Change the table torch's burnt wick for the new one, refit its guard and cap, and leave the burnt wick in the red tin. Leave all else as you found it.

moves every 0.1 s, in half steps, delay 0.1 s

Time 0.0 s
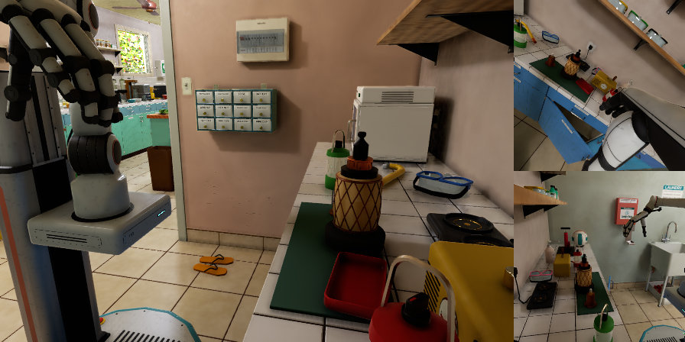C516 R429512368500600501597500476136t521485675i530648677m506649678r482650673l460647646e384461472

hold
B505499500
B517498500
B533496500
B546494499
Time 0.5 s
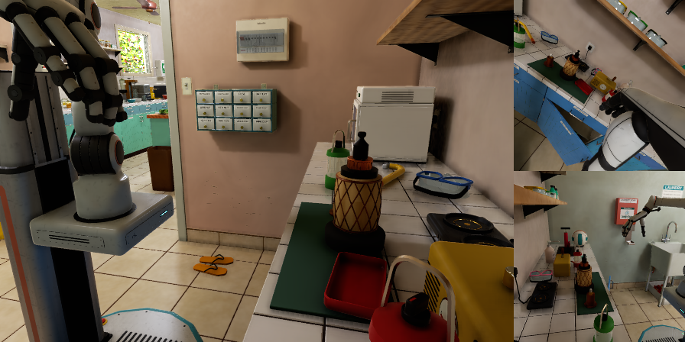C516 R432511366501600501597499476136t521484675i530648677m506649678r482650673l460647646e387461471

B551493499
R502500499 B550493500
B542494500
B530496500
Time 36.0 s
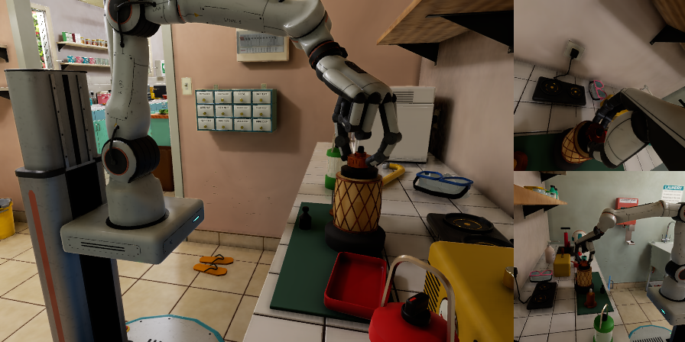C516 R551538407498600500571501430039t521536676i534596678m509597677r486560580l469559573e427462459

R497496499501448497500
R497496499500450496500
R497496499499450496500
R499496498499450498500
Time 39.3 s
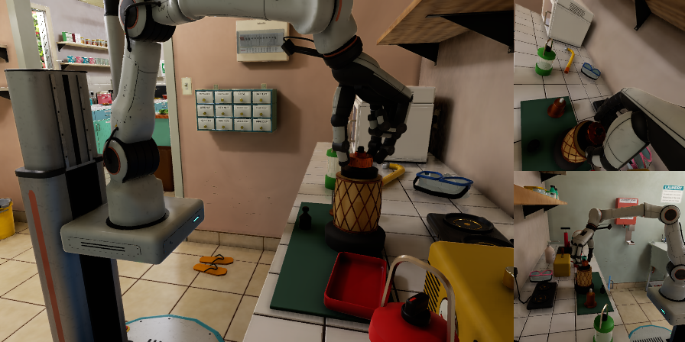C516 R551538407498600501593501537059t521526676i533607678m509607678r486557593l470556584e439466446

R499496503499560496500
R499496503497558497500
R499496503497556497500
R499496503497552499500
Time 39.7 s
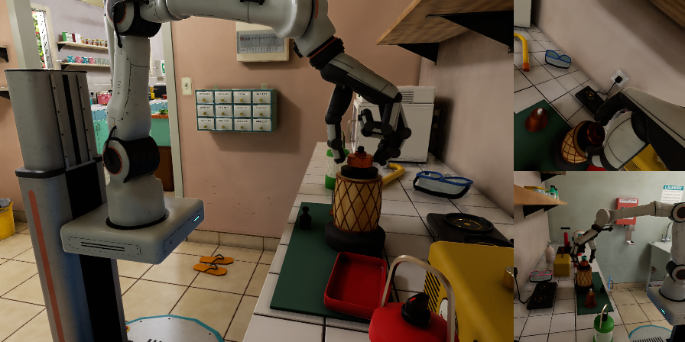C516 R551538407499600501600501492059t521526676i533607678m509607678r486557594l470556584e429462454

R498496501499550498500
R498498501499550498500
R499498503498550501500
R499498503498552501500
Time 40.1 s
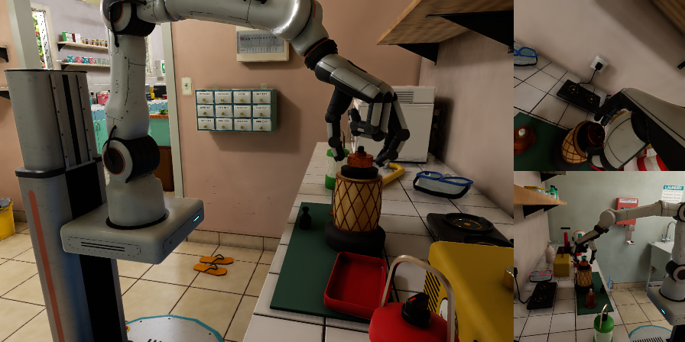C516 R550538407500600501589501455059t521526677i533607678m509607678r486557594l470556584e425461458

R501498502498552501500
R500498500498558501500
R500498500498566501500
R500498500498572501500
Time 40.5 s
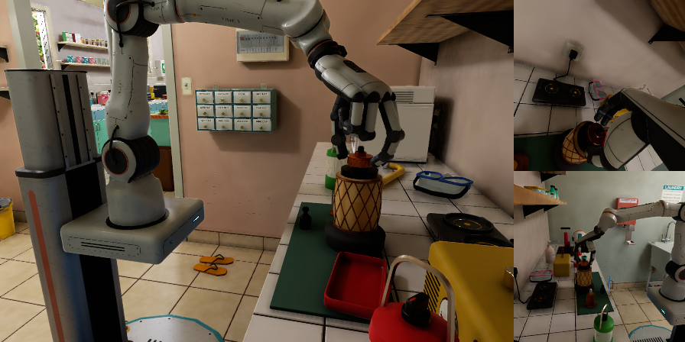C516 R551537407500600501562501421059t521526676i533607678m509607678r486557594l470556584e426462459

R500500500498580501500
R500500500501586502500t500501500i500498500m500499500
R500500500501588502500
R500500500501588502500t500507499i500496499m500497499r500500498l500500499
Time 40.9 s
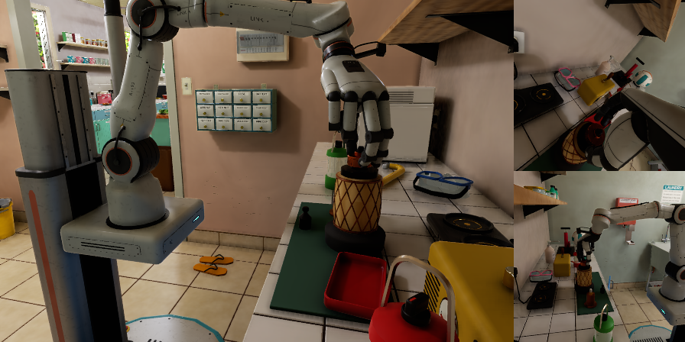C516 R551537407501600501504500400058t521527677i533606678m509606678r486557594l470556584e439464458

R498502501501582504500t500504500i500497500m500496500r499500500l500499500
R498502501501570504500t500505500i500496500m500497500r500500499
R498502501501552504500t500499500i500499500m500500501r500500501l500500501
R498502501501524502500t500503500i500495500m500495500
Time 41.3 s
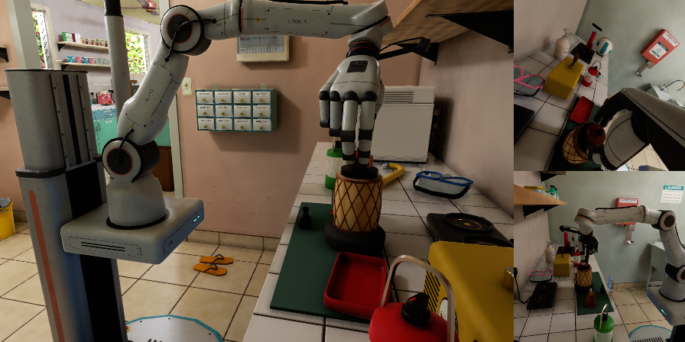C516 R551537407501600500449500414049t521532676i533602678m509603678r486557593l470555584e458473456

R498500501t500499500i500495500
R498498501501500502500t500498500m500495500
Ri500495500m500495500
Rt500500501i500499500m500499500
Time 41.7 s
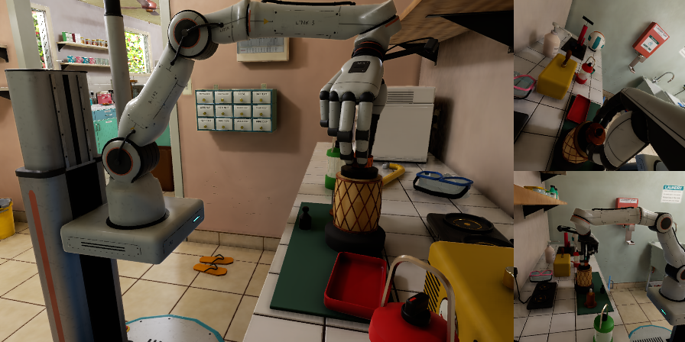C516 R551537407500600500444500417046t521530676i533597678m509598678r486557594l470556585e463475455

Rt501508499i500497499m500497499r500500498l501500499
Rt501516497i499493498m499494497r500500496l501500496
Rt501519496i499491498m499491497r500500496
Ri499491498r500500496l501501496
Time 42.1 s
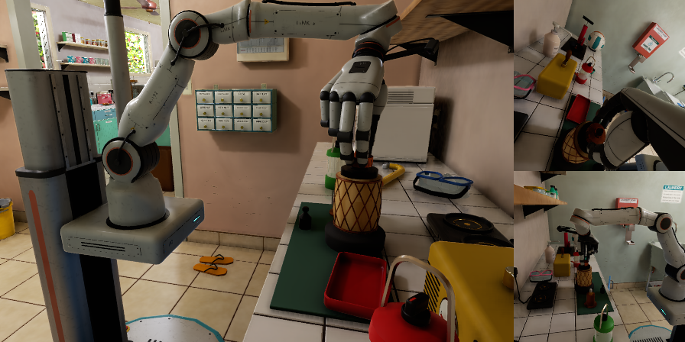C516 R551538407500600500444500417041t522534676i533596678m509596677r486557591l470556582e463476455

Rt501518496i499489497m500490497r500500496l501501496
Rr500500496
Rr500501496l500501497
Ri499490498r500501496l500501497
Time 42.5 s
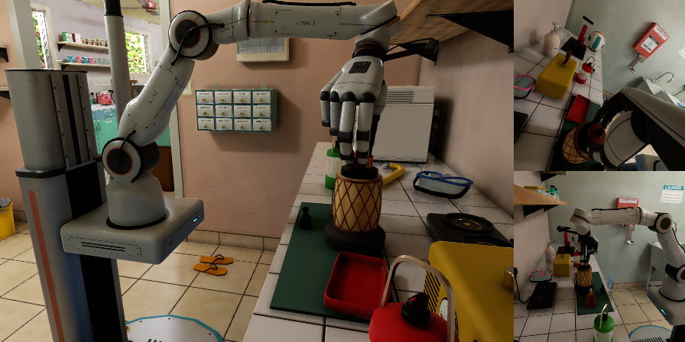C516 R551538407500600500444500417040t522535676i534595678m509596677r486557586l470557578e463476455

hold
R496498501500490500500t500518496r499501497l500501497
R498498501500472500500
R498496501500454500500r500502498l500501498
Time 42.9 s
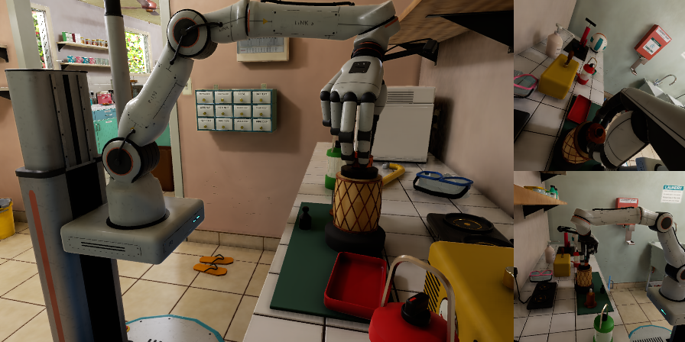C516 R551538407500600500449500414040t522535676i534595678m509596677r486558582l469558574e462475455

R498496501500436500500
R496496501499426498500r500502498l500501499
R496496501499424498500
R496496501499422498500
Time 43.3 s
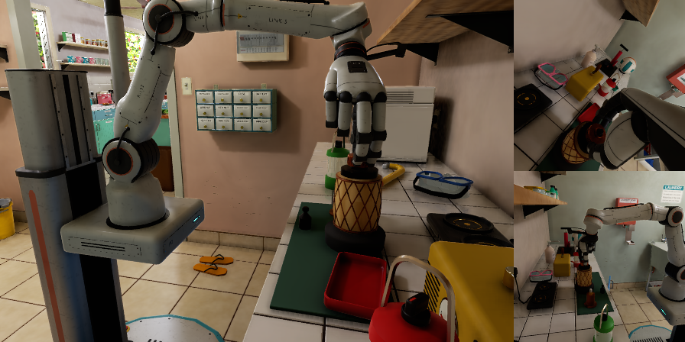C516 R551538407499600500496500400040t521535676i534595678m509596678r486560580l469559572e448467457

R496496501499422496500
R496496500500424496500
R496496500501424497500
R496496500499428498500
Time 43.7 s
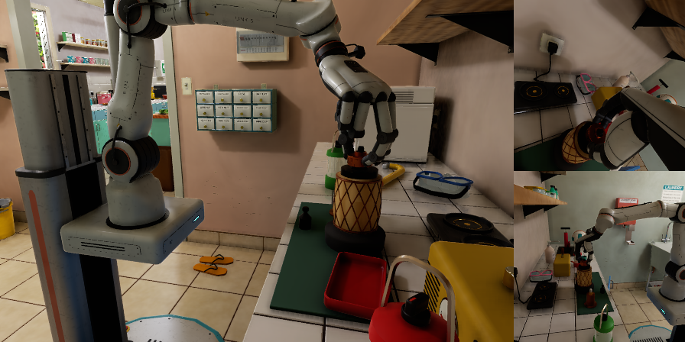C516 R551538407499600501552501415040t521535676i534594678m509596678r486560580l469560572e432462459

R496496500499436496500
R497498499500444496500
R497496497501448497500
R497496497499450498500
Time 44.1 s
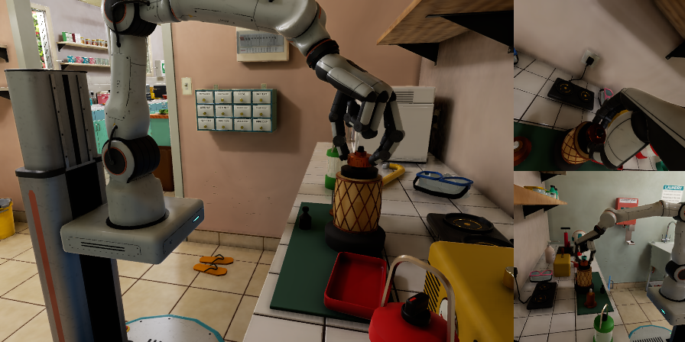C516 R551538407499600500583501444039t521534676i534594678m509596678r486560580l469560572e425461459

R497496497499448498500
R497496497501448497500
R499498496501448497500
R499498496500448500500
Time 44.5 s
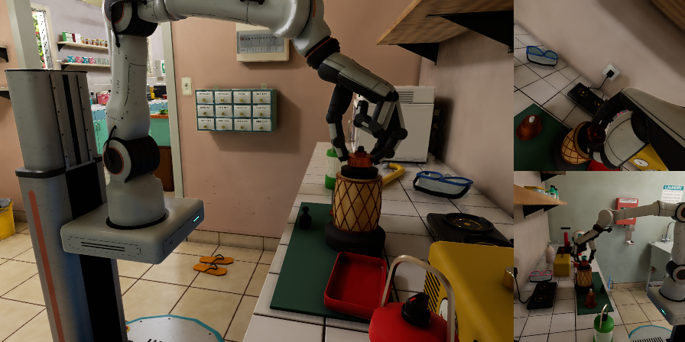C516 R551537407500600500599500485039t521534676i534594678m509596678r486560580l469560572e426462457

R499498496500442500500
R499498496502438499500
R499498496502432499500
R499498496500426500500
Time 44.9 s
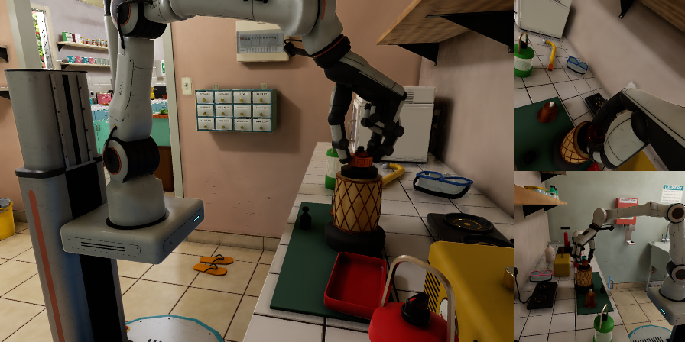C516 R551537407500600499596500530039t521534676i534594678m509596678r486560580l469560572e433463451

R499498496501424502500
R499498496501424502500
R499500496503422501500
R499500496501422502500
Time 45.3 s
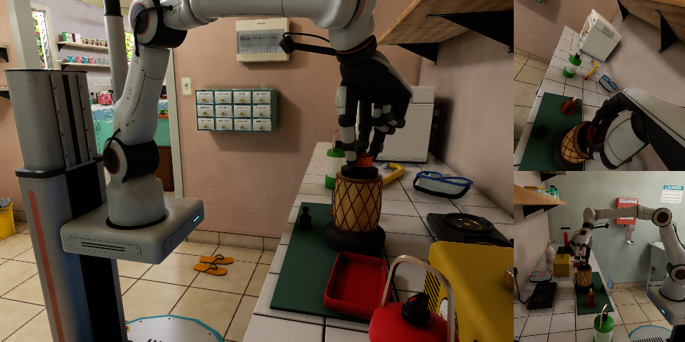C516 R551537407501600499569500572040t522534676i534594678m509596678r486560580l469560572e446470440

R501500497501430504500
R501500497501442504500
R499498498501460502500
R500496500501482502500
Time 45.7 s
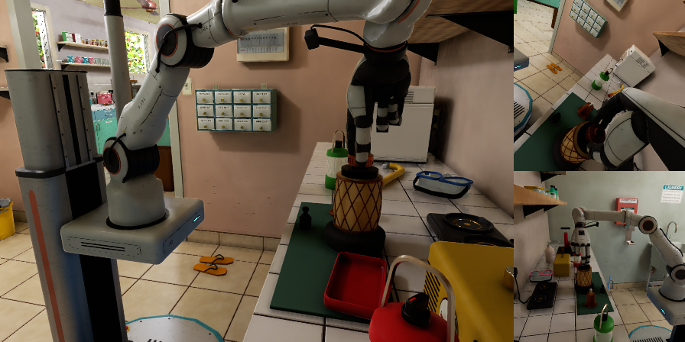C516 R551537407501600500523500597040t522534676i534594678m509596678r486560580l469560572e462481431

R500494500
hold
Rt501516497i498491498m500492498r499501499
R497498499t501517496m500491497
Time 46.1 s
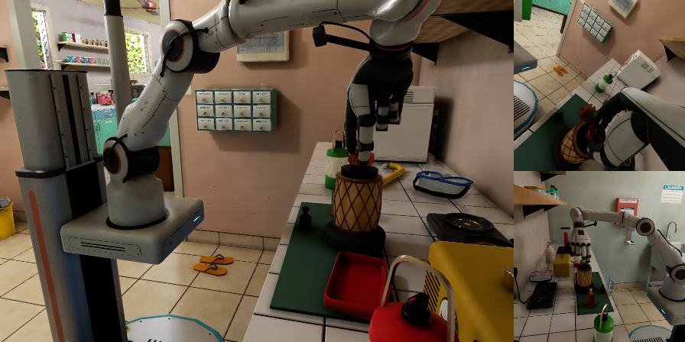C516 R551536407500600500516500599039t521534676i534594678m509596678r486560579l469560572e465484430

Rt501518496m500490497
R497490499498502501500t501511498i499493498m500494498r500501499
R498476501498508501500t501510498i499494498
R498460501500520500500t501512498i499493498r500501500
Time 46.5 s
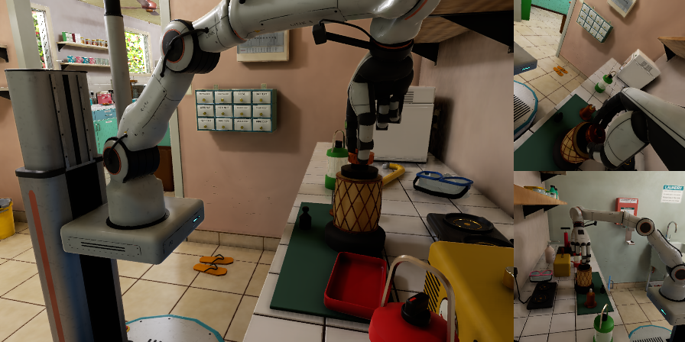C516 R551535407500600500517500599040t521534676i533594678m509596678r486561579l469560572e465484430

R498446501502534499500t501511498i499495499
R486442492499534498500
R467448476499522498500t501512498i499494499
R445466459499510498500t501514497i499493498m499493498
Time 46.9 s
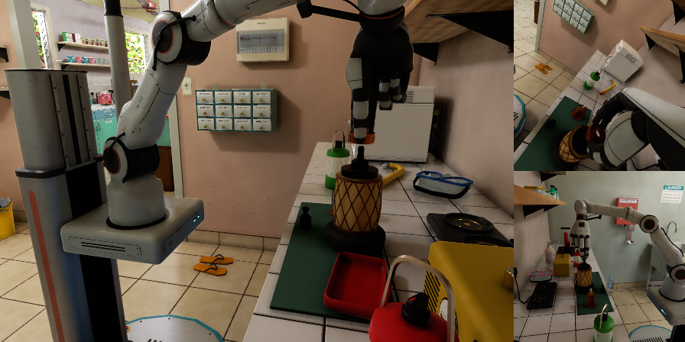C516 R549524406500600500538500593040t521534676i533594678m509596678r486561579l469560572e460480431

R428494442500504500500
R422520438
R423546440
R433566449
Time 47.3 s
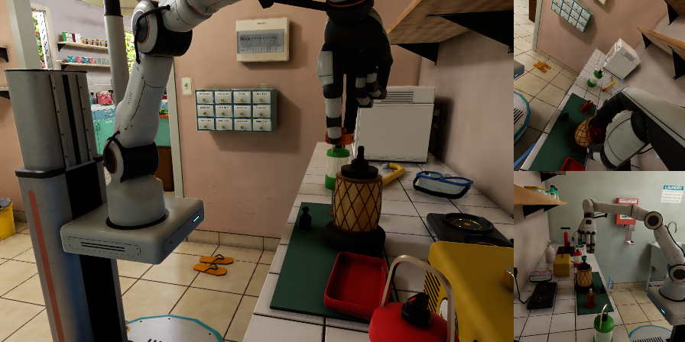C516 R534525393501600500541500591040t521534676i533594678m509596678r486561579l469560572e451475430

R445582457
R457592465501502502500
R466598473500506500500
R472604479500512500500
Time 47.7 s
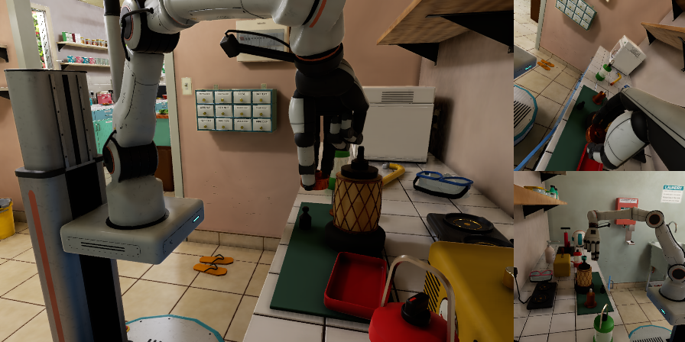C516 R523544384501600501542499591040t521534676i533594678m509596678r486561579l469560572e445474429

R480604486500516500500
R484604491500516500500
R490594495499514498500
R495578498499510498500
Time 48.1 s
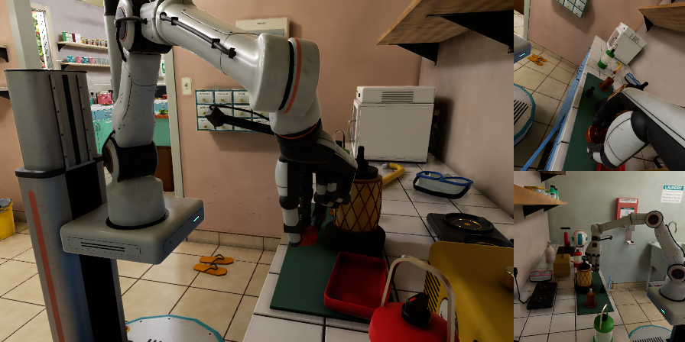C516 R519567381500600502552498585040t521534676i533594678m509596678r486561579l469560572e444474426

R497556499499506498500
R498536501
R499522503497502499500
R499514503
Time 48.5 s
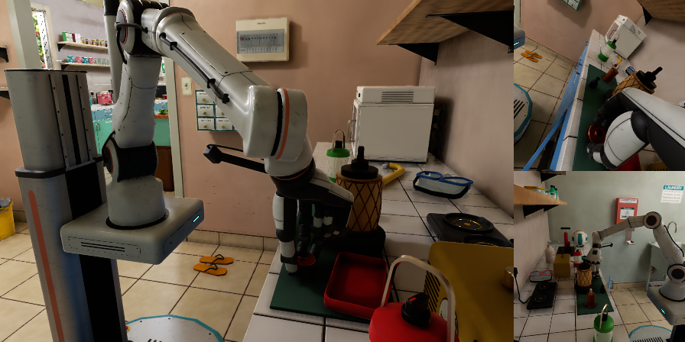C516 R519579381501600502556498583040t521534676i533594678m509596678r486561579l469560572e445476424

R499506503
R498500501
hold
hold
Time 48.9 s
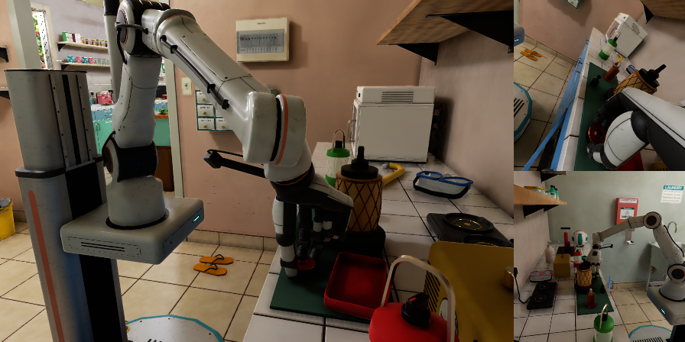C516 R519581381501600501556498583040t521534676i533594678m509596678r486561579l469560572e445476424

hold
hold
R499498503
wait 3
Rt500508499i500496500m500496499
Rt500501500i500499500m500499500
Rt500499500i500501500m500501500
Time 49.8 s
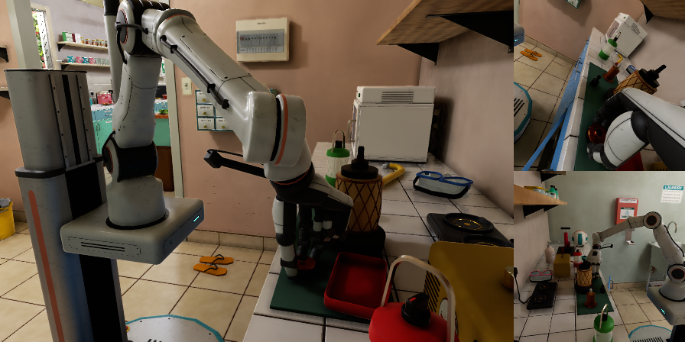C516 R519581381501600501556499583041t521533676i534594678m509596678r486561579l469560572e445476424

Rt500499500i500502500m500502500
Rt500498500i500502500m500502500
Rt500498500i500503500m500503500
Rt500497500i500503500m500503500
Rt500499500i500505500m500504500r500497504l501498504
Rr500498504l500498504
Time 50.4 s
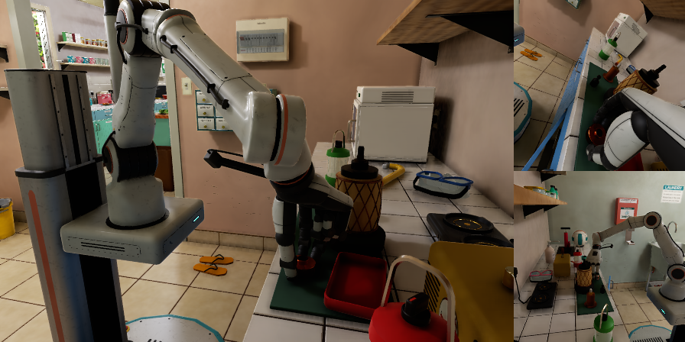C516 R519581381501600501556499583048t521530677i534599678m509600678r486561579l469560572e445476424

Rr500497509l501497508
R499492503t500498500i500503500m500503500r500499506l501499505
R499478503l500500504
R498460501t500506500i500494500m500494500r500499506l501499505
